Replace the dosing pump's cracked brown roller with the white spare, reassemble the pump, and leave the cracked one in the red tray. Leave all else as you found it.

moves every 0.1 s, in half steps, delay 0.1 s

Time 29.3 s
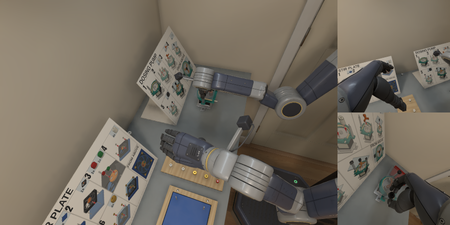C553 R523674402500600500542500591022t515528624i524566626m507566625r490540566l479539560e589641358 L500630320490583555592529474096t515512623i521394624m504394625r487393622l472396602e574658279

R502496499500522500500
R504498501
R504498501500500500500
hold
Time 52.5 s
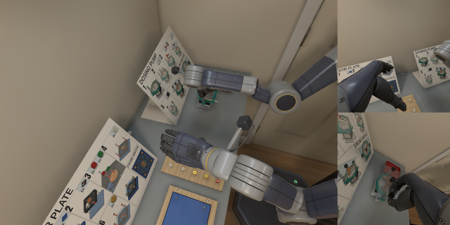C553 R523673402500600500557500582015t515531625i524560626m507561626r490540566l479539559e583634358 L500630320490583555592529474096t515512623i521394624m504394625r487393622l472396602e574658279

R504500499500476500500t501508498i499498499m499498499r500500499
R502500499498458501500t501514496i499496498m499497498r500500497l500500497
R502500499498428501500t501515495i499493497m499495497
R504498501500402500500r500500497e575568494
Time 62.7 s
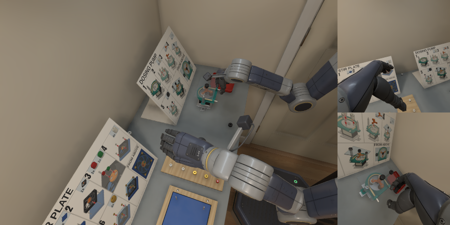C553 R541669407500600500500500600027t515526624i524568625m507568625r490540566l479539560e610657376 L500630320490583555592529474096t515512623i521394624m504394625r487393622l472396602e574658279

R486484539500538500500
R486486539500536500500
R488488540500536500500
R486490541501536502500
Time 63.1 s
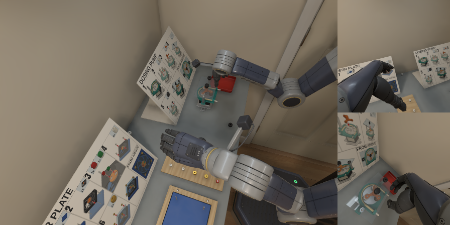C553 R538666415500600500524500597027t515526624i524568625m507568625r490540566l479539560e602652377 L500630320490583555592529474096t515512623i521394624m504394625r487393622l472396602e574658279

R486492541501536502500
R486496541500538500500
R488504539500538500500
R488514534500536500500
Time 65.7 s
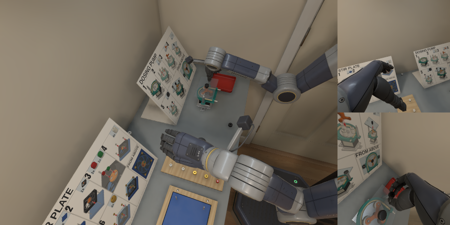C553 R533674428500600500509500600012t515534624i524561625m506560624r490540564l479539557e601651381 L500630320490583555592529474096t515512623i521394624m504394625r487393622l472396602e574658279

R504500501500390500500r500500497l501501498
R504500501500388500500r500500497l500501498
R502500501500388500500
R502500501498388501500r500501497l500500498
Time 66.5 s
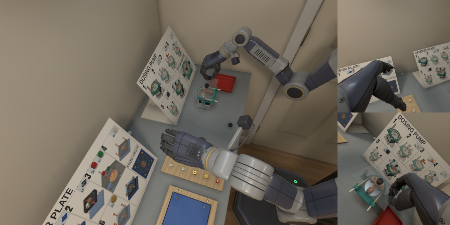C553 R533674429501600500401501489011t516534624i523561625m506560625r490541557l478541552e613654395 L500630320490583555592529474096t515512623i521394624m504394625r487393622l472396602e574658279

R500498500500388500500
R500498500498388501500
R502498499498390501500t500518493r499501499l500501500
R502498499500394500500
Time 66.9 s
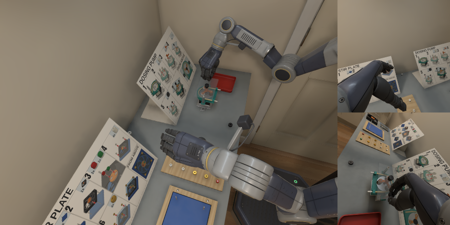C553 R533674429500600500433500425011t516534624i523561625m506560625r490541557l478541551e605644407 L500630320490583555592529474096t515512623i521394624m504394625r487393622l472396602e574658279

R502498499500398500500
R504498499501432502500
R504498499501474502500
Rt500513496i499492497m500494497r500501499
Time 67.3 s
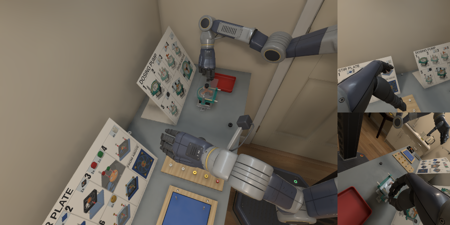C553 R533674429500600500497500400011t515534624i523561625m506560625r490542556l478542551e593626415 L500630320490583555592529474096t515512623i521394624m504394625r487393622l472396602e574658279

Rt500512497
Rt500510497i499494498m500495498r500501500
R501498498500504500500t500504498i499498499m500498499r500499500
R501498498500508500500t500500499i500501500m499500500
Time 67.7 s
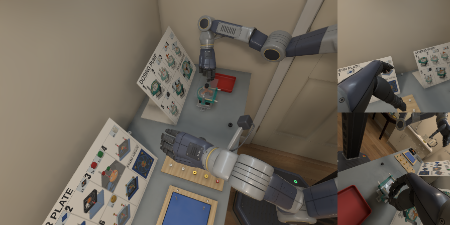C553 R533674429500600500498500400012t514534624i524561625m506561625r490543556l478542551e593626415 L500630320490583555592529474096t515512623i521394624m504394625r487393622l472396602e574658279

R501496498500522500500t500499500i500502500m500502500
R501498498500538500500t500498500i500503500m500503500
R503498497500566500500t501498500i500503500m500503500
R503500497500594500500
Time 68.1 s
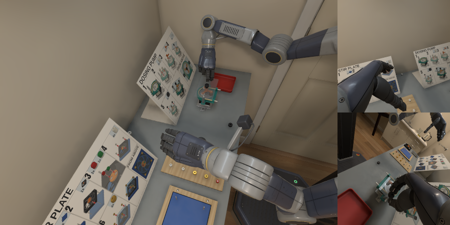C553 R533673429500600500476500403017t514531624i524564625m506564625r490542556l478542551e598635412 L500630320490583555592529474096t515512623i521394624m504394625r487393622l472396602e574658279

R504500499500608500500
R503498497500612500500t500499500r500499502l500499502
R503496497500612500500t500498500r500499506l500499503
R501498498500612500500r500499505l501498505
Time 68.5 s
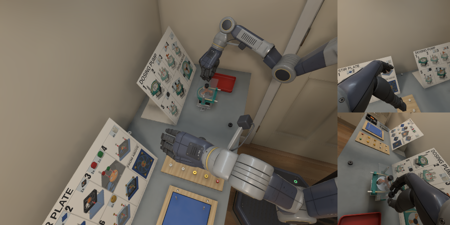C553 R533674429500600500419500442020t515530624i524565625m506565625r490542556l478542551e608648403 L500630320490583555592529474096t515512623i521394624m504394625r487393622l472396602e574658279

R501498498500612500500l501499503
R501498496500610500500r500500502l501498503
R501498498502610499500r500500502l501498503
R501498498502612499500r500500502
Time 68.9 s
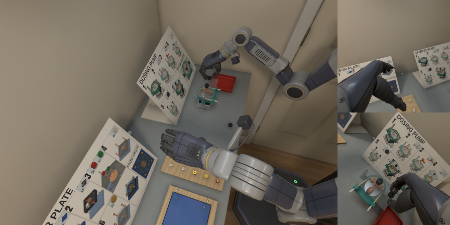C553 R534674429500600499405501531022t515529624i524565625m506565625r490541562l479539557e618658386 L500630320490583555592529474096t515512623i521394624m504394625r487393622l472396602e574658279

R499498496500612500500r500500502l500500502
R499498496500612500500r500500502
R499498498502612499500r500500502
R499498498501612498500
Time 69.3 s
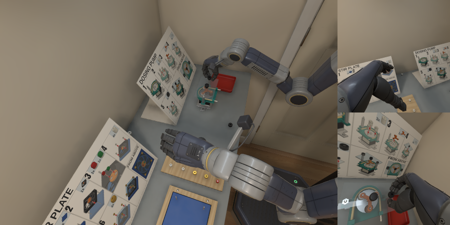C553 R534674428499600500459500591022t515529624i524565625m506565625r490540565l479539559e610656382 L500630320490583555592529474096t515512623i521394624m504394625r487393622l472396602e574658279

R499498498499612498500
R499498498499612498500
R499498498499612498500
R499496498500610500500
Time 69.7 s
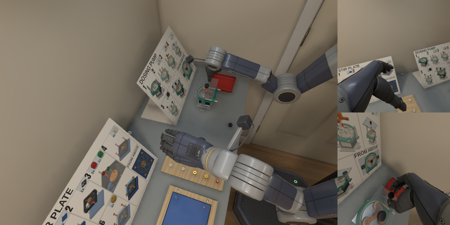C553 R533674428500600500531500595022t515529624i524565625m506565625r490540566l479539559e597648381 L500630320490583555592529474096t515512623i521394624m504394625r487393622l472396602e574658279

R501496498500574500500
R504496499500528500500
hold
R504498499500500500500
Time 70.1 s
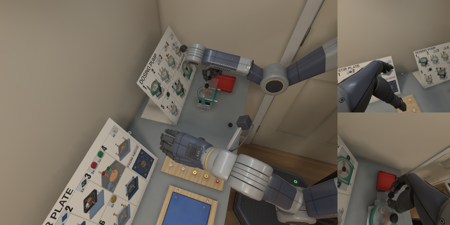C553 R533673428500600500576500565022t515529624i524565625m506565625r490540566l479539559e584637382 L500630320490583555592529474096t515512623i521394624m504394625r487393622l472396602e574658279

R502500499
hold
Rt500501500i500498500m500498500
Rt500504500i500496500m500495500
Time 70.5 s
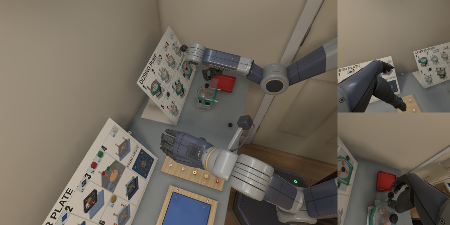C553 R533673428500600500576500565022t515529624i524565625m506565625r490540566l479539559e584636382 L500630320490583555592529474096t515512623i521394624m504394625r487393622l472396602e574658279

R502498499500498500500i500496500
R502500499500496500500i500496500m500495500
R502500499500492500500t500498500i500495500m500495500
R504498499500478500500t500502500i500499500m500499500
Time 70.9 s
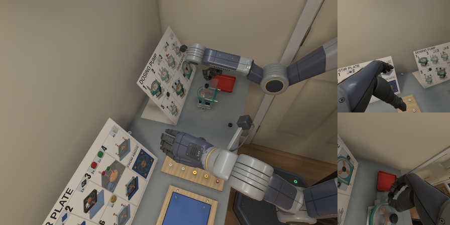C553 R533673428500600500575500566015t515531624i524562625m506561625r490540566l479539559e584637382 L500630320490583555592529474096t515512623i521394624m504394625r487393622l472396602e574658279

R502498499501460502500t501507498i499498499m500499498r500500499l500501499
R502500499501434502500t501512497i499497498m500497498r500500497l501500497
R502500499500406500500i499496498m500496498l501501497
R504498499500392500500i499495498m500495498r500500497
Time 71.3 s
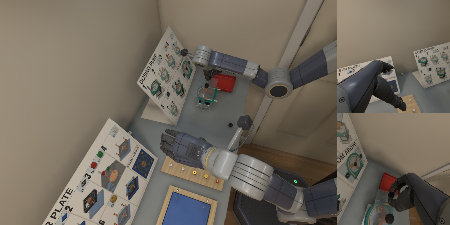C553 R533674428500600500543500590013t516533624i524561625m506560625r490540564l479539557e596648381 L500630320490583555592529474096t515512623i521394624m504394625r487393622l472396602e574658279

R504498501500390500500r500500497l501500498
R502500501500388500500l500500498
R502500499500388500500t499509498i499494499r500500497l500500498
R502498499500388500500
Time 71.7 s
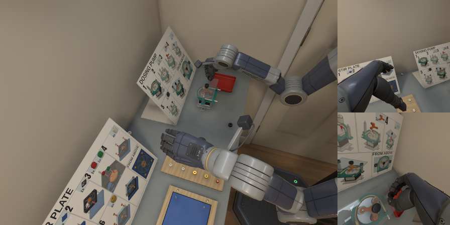C553 R533674428500600500462501593012t516533624i523561625m506559625r490540561l479540555e613657382 L500630320490583555592529474096t515512623i521394624m504394625r487393622l472396602e574658279

R502498499500388500500t499509497r500501497l500501498
R502500499500388500500
R502500499501388502500
R501500498501388502500r500501498l500501498
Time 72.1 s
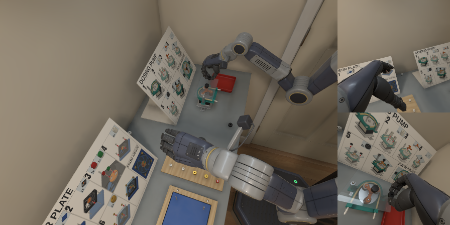C553 R533673429501600500406501534012t516533624i524561626m506559625r490541558l479541552e616657388 L500630320490583555592529474096t515512623i521394624m504394625r487393622l472396602e574658279

R501498498500388500500
R501498498498388501500
R501498498498388501500r499502499
R501498498500388500500
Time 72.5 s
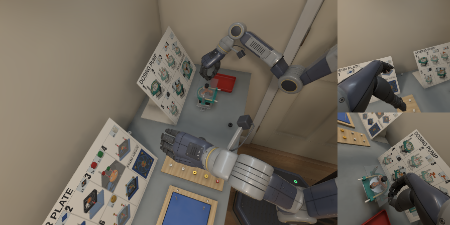C553 R533673429500600500407500463012t515533624i523561625m506559625r490542556l478542551e611652398 L500630320490583555592529474096t515512623i521394624m504394625r487393622l472396602e574658279

R501498498500388500500
R501498498500392500500
R501498498501396502500
R502498499499424502500
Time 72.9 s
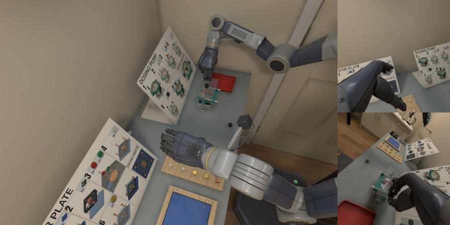C553 R533673429500600500474500404012t515533624i523561625m506559625r490543556l478542551e595630414 L500630320490583555592529474096t515512623i521394624m504394625r487393622l472396602e574658279

R504498499500466500500
hold
hold
R504498499500504500500t499506498i500496498m500497499
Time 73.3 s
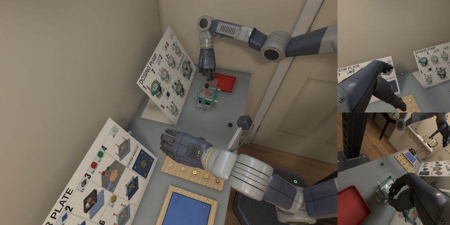C553 R533673429500600500498500400012t515533624i524561626m506559625r490543556l478542551e592626415 L500630320490583555592529474096t515512623i521394624m504394625r487393622l472396602e574658279

R502498499500510500500t500502500i500499500m500499500
R502498499500526500500t500499500i500501500m500501500
R504500499500544500500t500498500i499502500m500502500
R503500497501572502500t500497500i499503500m500503500
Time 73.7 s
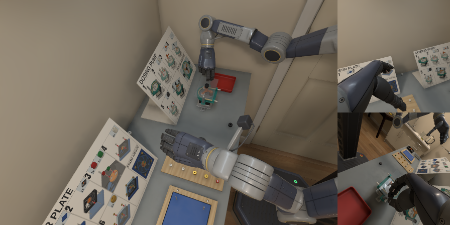C553 R533673429500600500484500401015t515531624i524562626m506561625r490543556l478542551e596631413 L500630320490583555592529474096t515512623i521394624m504394625r487393622l472396602e574658279

R503500497500598500500
R504500499500610500500
R504498499500612500500i500501500m500502500r500499502l500499501
R501496498500612500500r500498506l501498505
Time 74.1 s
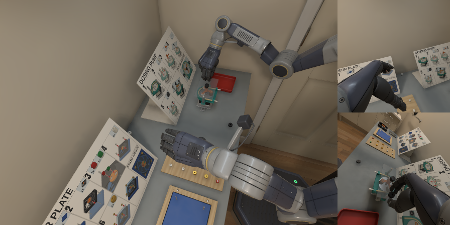C553 R533674429500600500423500437020t515529624i523565626m506563625r490543556l478542551e609649402 L500630320490583555592529474096t515512623i521394624m504394625r487393622l472396602e574658279

R501496496500612500500r500498504l500499504
R501498496500610500500r501497504l501499506
R501498498500610500500t500499500r501498504
R501498498502612499500l501499504
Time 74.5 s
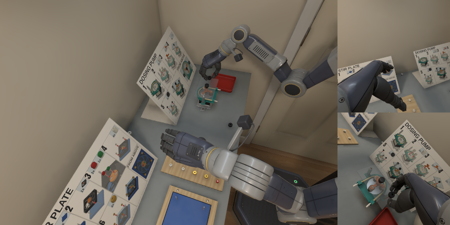C553 R533674429501600500401501515021t515529624i523565626m506565625r490540561l478540557e617657388 L500630320490583555592529474096t515512623i521394624m504394625r487393622l472396602e574658279

R501498496502612499500i501500500r500500502l500500502
R499498496500612500500r499500502l500500501
R499500498500612500500
R499498498502612499500r500501501
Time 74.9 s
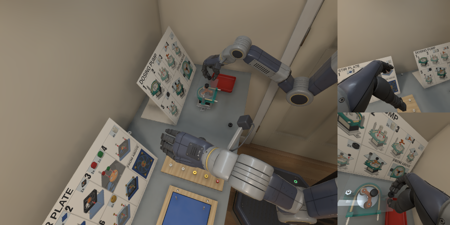C553 R534673428500600499436501577022t515528624i524565626m506565625r490539564l479539559e615658383 L500630320490583555592529474096t515512623i521394624m504394625r487393622l472396602e574658279

R499498498501612498500r500501501
R499498498499612498500
R499498498499612498500
R500498500499612498500
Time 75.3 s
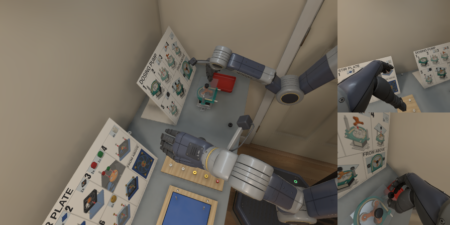C553 R533674428499600500525500597022t515528624i524565626m506565625r490540566l479539559e595647381 L500630320490583555592529474096t515512623i521394624m504394625r487393622l472396602e574658279

R502496499500604500500
R501496498500566500500
hold
hold
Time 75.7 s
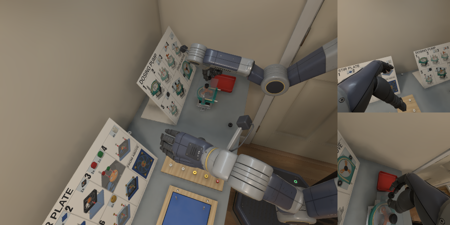C553 R533673428500600500575500566022t515528624i524565626m506565625r490540566l479539559e584637382 L500630320490583555592529474096t515512623i521394624m504394625r487393622l472396602e574658279

hold
Rt500503501i500495500m501496500
R502500499500498500500t500504501i500494500m501495500
R502500499500494500500t500505500i500494500m500495500
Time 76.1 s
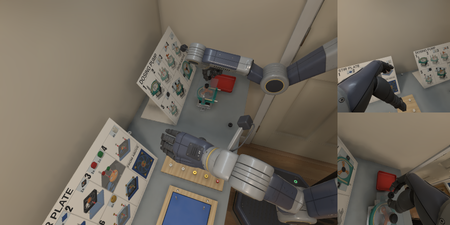C553 R533673428500600500575500566018t515529625i524563626m506563625r490540566l479539559e584636382 L500630320490583555592529474096t515512623i521394624m504394625r487393622l472396602e574658279

R502498499500488500500t500506500i499498500m500495500
R502498499500476500500t500504499i499497499m500499499
R502500499500458500500t501508497i499495498m500497498r500500498l500500499
R504500499501428502500t501513495i499492497m499495497r500500497l501500497
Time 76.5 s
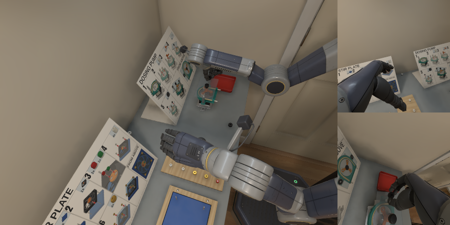C553 R533673428500600500566500575014t515532625i524561626m507560626r490540566l479539559e588641381 L500630320490583555592529474096t515512623i521394624m504394625r487393622l472396602e574658279

R504500499501402502500t501512496
R504498499500390500500r500500497l501501497
R504498499500388500500t500511497r500500497
R502498499500388500500l500500498
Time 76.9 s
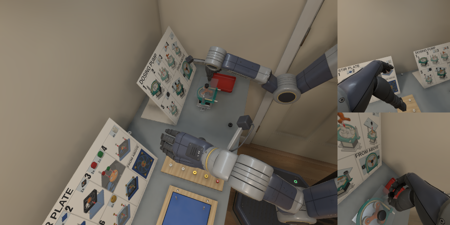C553 R533673428500600500499500600012t516533624i524560626m506559625r490540562l479540556e606654381 L500630320490583555592529474096t515512623i521394624m504394625r487393622l472396602e574658279

R502498499500390500500r500500497l500500498
R502498499500390500500
R502498499500388500500r500501497l500501498
R502498499501388502500
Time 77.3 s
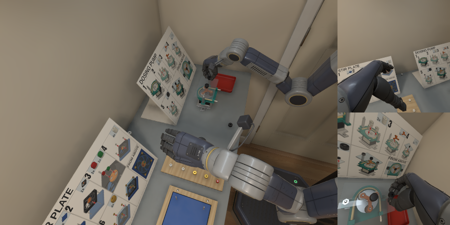C553 R533673428501600500426501567012t515533624i524560626m505559625r490540559l479540554e616658384 L500630320490583555592529474096t515512623i521394624m504394625r487393622l472396602e574658279

R502498499501388502500
R502498499500388500500r500501499l500501498
R502498499500388500500
R502498499498388501500
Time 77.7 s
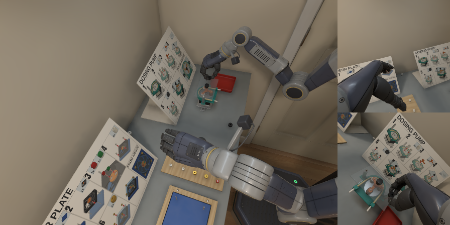C553 R533673429501600501401501490012t515533624i524560626m505559625r490541557l478541551e613654395 L500630320490583555592529474096t515512623i521394624m504394625r487393622l472396602e574658279

R501498498498386501500t499511497r499501499
R501498498500386500500
R499498498501390502500
R499498498499394502500
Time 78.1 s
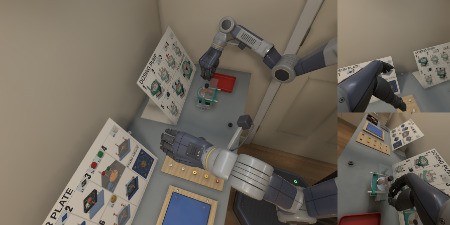C553 R533673429501600501442501419012t514533624i524560625m505559625r490542556l478542551e601640409 L500630320490583555592529474096t515512623i521394624m504394625r487393622l472396602e574658279

R501498498500400500500
R501498498500432500500
hold
hold
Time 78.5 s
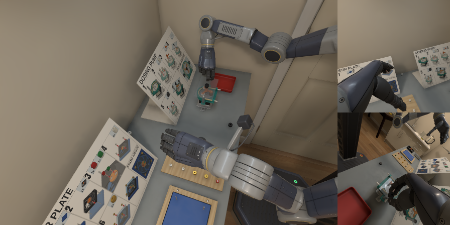C553 R533673429500600500498500400012t515533624i524560625m506559625r490542556l478542551e592626415 L500630320490583555592529474096t515512623i521394624m504394625r487393622l472396602e574658279

R504498499
R504498499500500500500
Rt500509497m501497499r500501499
Rt500505499i499496499m500498500r500501500
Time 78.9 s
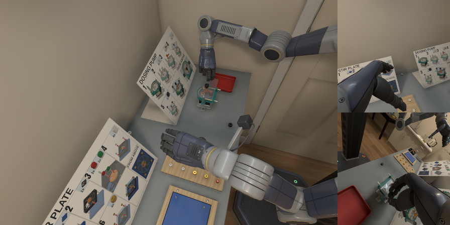C553 R533673429500600500498500400012t514533624i524560625m505559625r490542556l478542551e592626415 L500630320490583555592529474096t515512623i521394624m504394625r487393622l472396602e574658279

R501498498500504500500t500501500i500499500m500499500r500499500
R501498498500514500500t500499500i500501500m499501500r500499500
R502498499500530500500t500498500i500502500m500503500
R504500499500552500500t500497500i500504500m500504500
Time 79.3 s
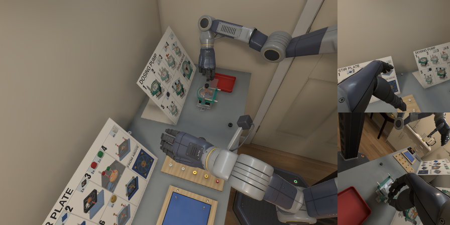C553 R533673429500600500493500400014t514531625i525561626m506560625r490542556l478542551e593627414 L500630320490583555592529474096t515512623i521394624m504394625r487393622l472396602e574658279

R504500499502582499500
R503500497502602499500i500503500r500500501l500500501
R503498497501610502500m500501500r500499502l500499504
R503498497501612502500i499500500r500499506l501497504
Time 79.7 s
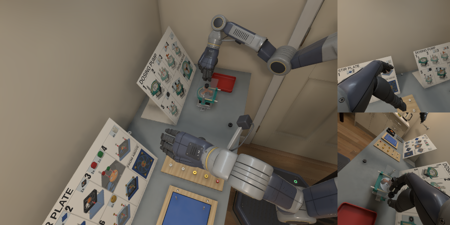C553 R533674429501600500441501419021t514529625i525565626m506564625r490542556l478542551e603642408 L500630320490583555592529474096t515512623i521394624m504394625r487393622l472396602e574658279

R503498497500612500500t501500500m501501500r500499504l500499504
R501496498500612500500r500500503l500500502
R501496498500610500500r500500502l501500502
R501498498500610500500r500500502l501500502
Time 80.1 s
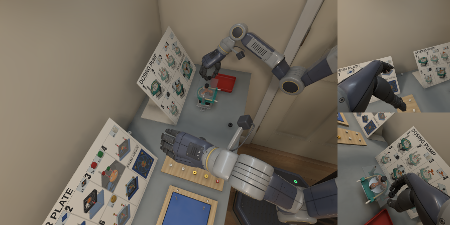C553 R533673429501600500400501490021t515529625i524565626m506565625r490541561l478540556e614655393 L500630320490583555592529474096t515512623i521394624m504394625r487393622l472396602e574658279

R501498498500612500500r500500502
R499498496500612500500r500500502l500500502
R499498496502612499500r500500502
R499500498502612499500r500500502
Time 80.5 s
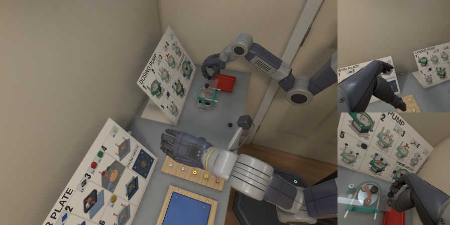C553 R534673428500600499433501574021t515529625i524565626m507565625r490541564l478540558e615658383 L500630320490583555592529474096t515512623i521394624m504394625r487393622l472396602e574658279

R499500498502612499500
R499498498499612498500l501499501
R499496498499612498500
R499498498499612498500
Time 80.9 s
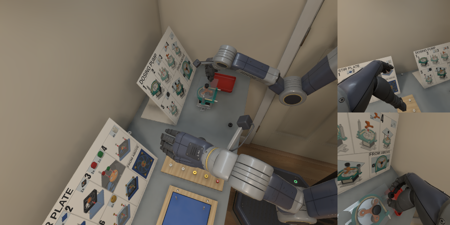C553 R533673428499600500510500599021t515529625i524565626m507565625r490541566l479539559e599650381 L500630320490583555592529474096t515512623i521394624m504394625r487393622l472396602e574658279

R499498498500612500500
R501496498500594500500
R501496498500552500500
hold
